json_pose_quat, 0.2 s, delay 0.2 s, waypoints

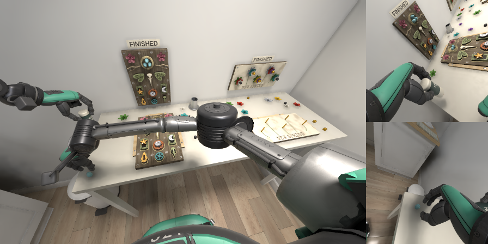R 371 283 56, -1 0 -100, 37 93 0, 23, tips 15 28 124, 23 66 126, 6 66 125, -10 40 66, -21 39 59. L 542 287 162, 9 -7 -99, -75 65 -11, 28, tips 15 -25 124, 24 -67 125, 6 -68 125, -10 -43 55, -22 -42 51. Base. Head -12 42. Camera 111 -17 499, 68 -15 -72, -21 -98 1
{"right": {"position": [0.371, 0.283, 0.056], "rotation": [0.007, -0.190, -0.982, -0.001], "gripper": 0.023, "thumb": [0.015, 0.028, 0.124], "index": [0.023, 0.066, 0.126], "middle": [0.006, 0.066, 0.125], "ring": [-0.010, 0.040, 0.066], "little": [-0.021, 0.039, 0.059]}, "left": {"position": [0.542, 0.287, 0.162], "rotation": [0.024, -0.417, 0.907, -0.051], "gripper": 0.028, "thumb": [0.015, -0.025, 0.124], "index": [0.024, -0.067, 0.125], "middle": [0.006, -0.068, 0.125], "ring": [-0.010, -0.043, 0.055], "little": [-0.022, -0.042, 0.051]}, "base": [0.000, 0.000, 0.000], "head": [-0.210, 0.736]}

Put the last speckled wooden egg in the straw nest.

{"right": {"position": [0.362, 0.293, 0.047], "rotation": [0.007, -0.171, -0.985, 0.000], "middle": [0.006, 0.065, 0.125]}, "left": {"position": [0.542, 0.286, 0.162], "gripper": 0.013, "thumb": [0.015, -0.034, 0.123], "index": [0.022, -0.063, 0.124], "middle": [0.006, -0.065, 0.124], "little": [-0.021, -0.041, 0.052]}, "head": [-0.210, 0.734]}
